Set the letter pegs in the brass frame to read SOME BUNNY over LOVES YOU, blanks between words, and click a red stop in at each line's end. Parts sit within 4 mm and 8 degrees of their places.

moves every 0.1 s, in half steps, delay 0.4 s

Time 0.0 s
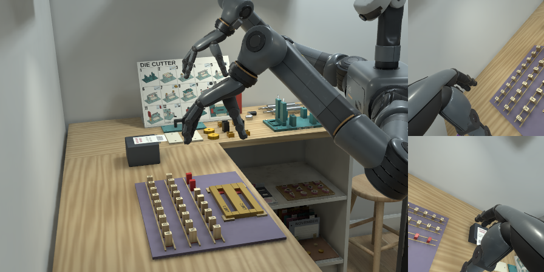C518 R499575629501600500400501506096t517487622i529606624m506607625r482607621e565569695 L504586512500600500600500495096t517513622i529394623m506393625r482393621e588591467

hold
B500500505
B500500518
R500500498 L500500498 B500500537
B500500553
R500498492 L502500492 B500500563
L504500495 B500500566
B500500563
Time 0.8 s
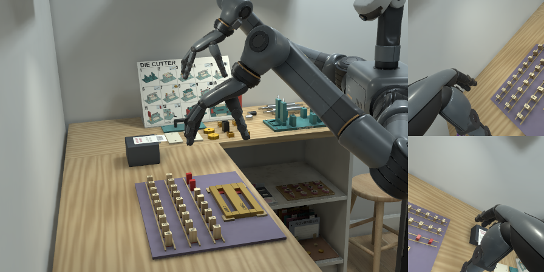C518 R497575625501600499400501503096t517487622i529606624m506607625r482607621e563569694 L506586508501600500600499498096t517513622i529394623m506393625r482393621e590591466

R501500503 B500500556
B500500543
R501500503 L499500502 B500500527
R500500504 L498500504
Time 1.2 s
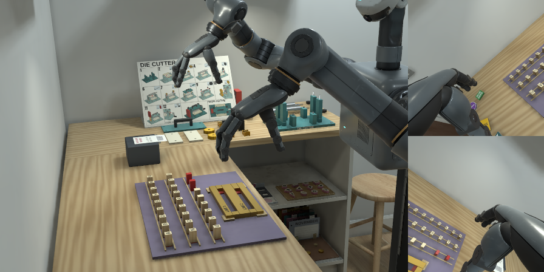C518 R493575598501600500401501484096t517487622i529606624m506607625r482607621e546569679 L524586484500600500599500517096t517513622i529394623m506393625r482393621e612591460

L497498505
L497498505
hold
hold
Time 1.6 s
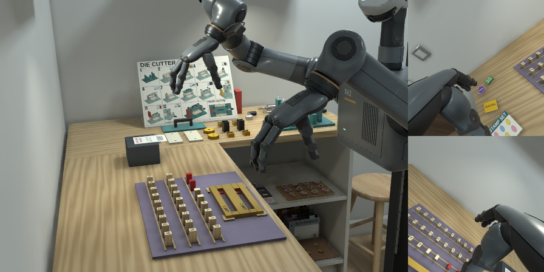C518 R493575581501600500404501472096t517487622i529606624m506607625r482607621e534568666 L537587472500600500596500528096t517513622i529394623m506393625r482393621e630592458

R501500498
hold
hold
hold
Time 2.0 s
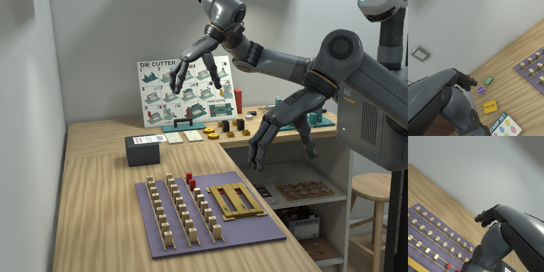C518 R493575583501600500404501473096t517487622i529606624m506607625r482607621e534569666 L536586474500600500596500528096t517513622i529394623m506393625r482393621e630591458

Rm500492500r500498500
Rm500470495r502475501
Rm500448475r505446485
Ri500499500m500450455r504442459
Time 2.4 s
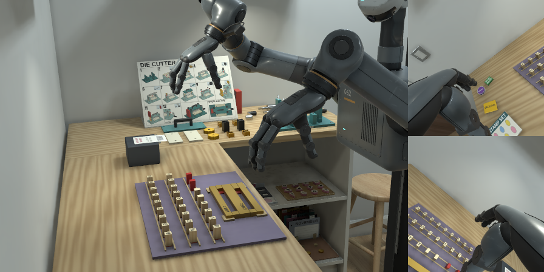C518 R493575583501600500404501473096t517487622i529606624m506607625r482607621e534569666 L536586473500600500596500528096t517513622i529394623m506393625r482393621e630591458

Rm500471459r502464447
Rm500491477r500488467
hold
Rm500500498r500500495
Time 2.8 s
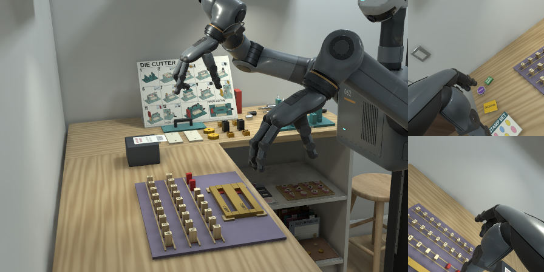C518 R493575583501600500404501473080t517487622i529606624m506561608r486563614e534569666 L536586473500600500596500528096t517513622i529394623m506393625r482393621e630591458

R500502500t500503501i499492501
R497510501500504500500t500508502i499486502 L499500502
R494518499500510500500t500512502i499485501
R490528497500510500500t500511501i499487500
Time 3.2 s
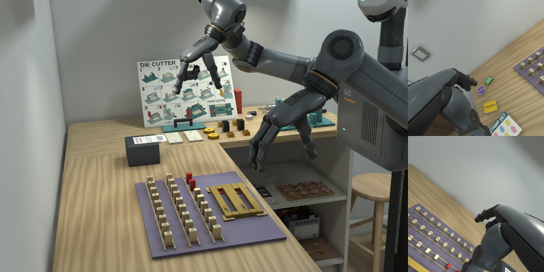C518 R493575583501600500404501473071t517487622i529605624m506544576r487540570e534569666 L536586473500600500596500528096t517513622i529394623m506393625r482393621e630591458

R488538493500510500500t500511500i499489500
R483548493500510500500t500509500i499488500
R482558492500510500500t500510500i499488500
R479564493500510500500t500510500i499488500
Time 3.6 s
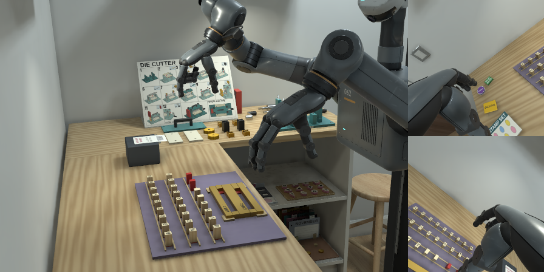C518 R492578582501600500403501477053t517497624i527589625m506544575r487540567e534569666 L536586473500600500596500528096t517513622i529394623m506393625r482393621e630591458

R478568490499510502500t500508500i500494500
R478568490499510502500t500508500i500494500
R478568490500510500500t500508500
R477570492498510499500t500510500
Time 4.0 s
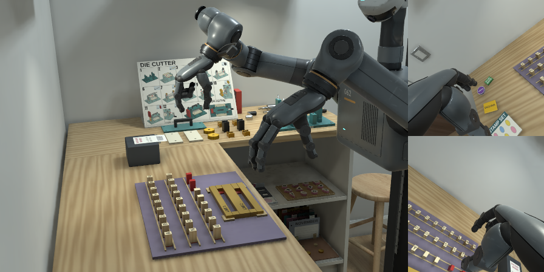C518 R489590581501600500401501485033t517509624i526574625m506544575r487540567e533573666 L536586473500600500596500528096t517513622i529394623m506393625r482393621e630591458

R475568491499510502500t500506499i499493498m500500499 L501500498
R476570489499510502500t501519495i498481493m500500497r500500497
R478568490500510500500t500503499i500499500m500499500r500500501
R482570492500510500500t500498501i501509503m500500501r500500501
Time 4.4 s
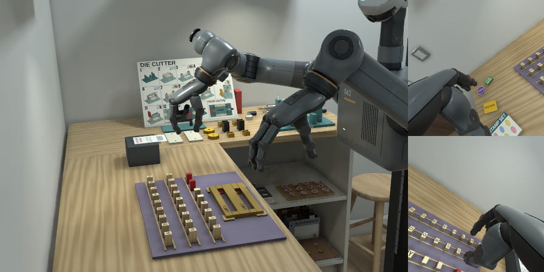C518 R484605578501600500400501492019t517520624i525567625m506544575r487540567e532578665 L536586473500600500596500528096t517513622i529394623m506393625r482393621e630591458

R483566493499510502500t499493502i501512503e496534486
R485562494499510502500
R489556496500510500500
R493546496
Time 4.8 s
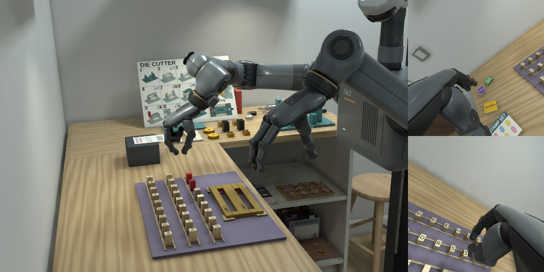C518 R479620576501600499400501500004t517531622i525558623m506544574r487540566e531584662 L536586473500600500596500528096t517513622i529394623m506393625r482393621e630591458

R497536498
R498526499
R500518500
R501508503 L499500502
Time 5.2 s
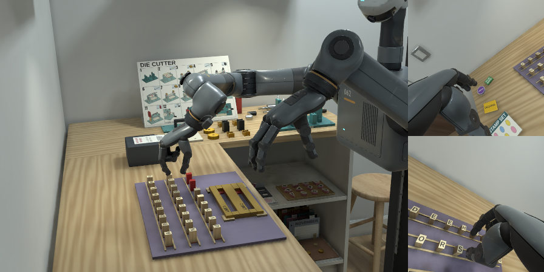C518 R476633575501600499400501507013t517526624i525567625m506544575r487540567e530590659 L536586473500600500596500528096t517513622i529394623m506393625r482393621e630591458

hold
R500498500
L503498499
hold
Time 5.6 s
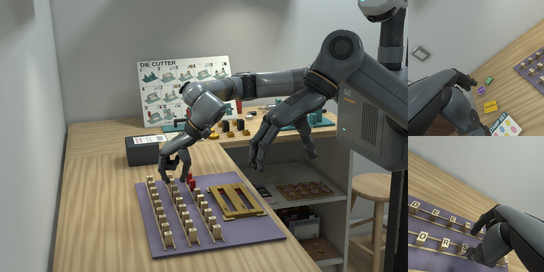C518 R476639575501600499400501507013t517526624i525567625m506544575r487540567e530592659 L536586473500600500596500528096t517513622i529394623m506393625r482393621e630591458

hold
R501518503
R501538505
R502540504
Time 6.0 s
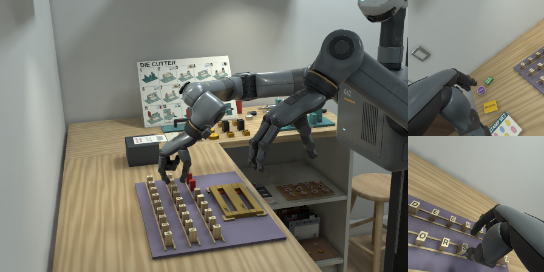C518 R476639575501600499400501507013t517526624i525567625m506544575r487540567e530592659 L536586473500600500596500528096t517513622i529394623m506393625r482393621e630591458

R502532501t500503500i500499500
R500524500t500505500i500496500 L500500500
R500520500t500505500
R500514500t500505500i500496500
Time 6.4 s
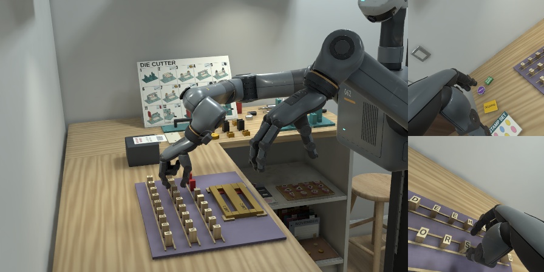C518 R476644576500600499400501507013t517526624i525567625m506544575r487540567e531594659 L536586473500600500596500528096t517513622i529394623m506393625r482393621e630591458

R500508500t500504500i500496500
R500504500t500504500i500496500
Rt501502499i500499499
Rt501505498i500496498m500500497r500500498
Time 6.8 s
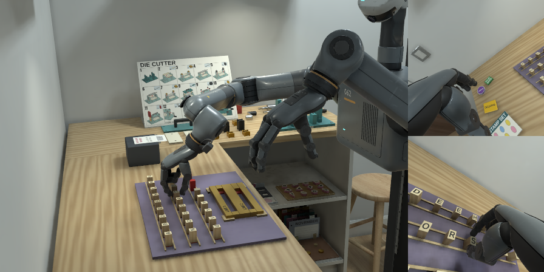C518 R476649575501600499400501507007t517531624i525563625m506544575r487540567e531596659 L536586473500600500596500528096t517513622i529394623m506393625r482393621e630591458

Rr500500497
Rm500500497r500500497
Rm500500497r500500497
R500496500m500500497r500500497
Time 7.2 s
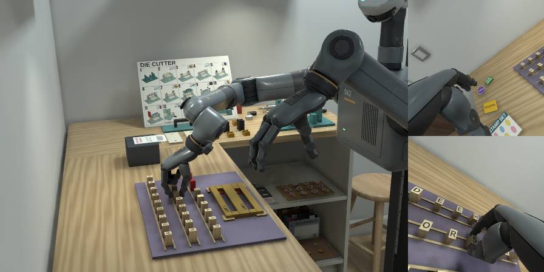C518 R476649575500600499400501507004t517532624i525562625m506544575r487540567e531596659 L536586473500600500596500528096t517513622i529394623m506393625r482393621e630591458

R500474500m500500497
R505452499
R530444487499500502500m500500498r500501499
R558450471
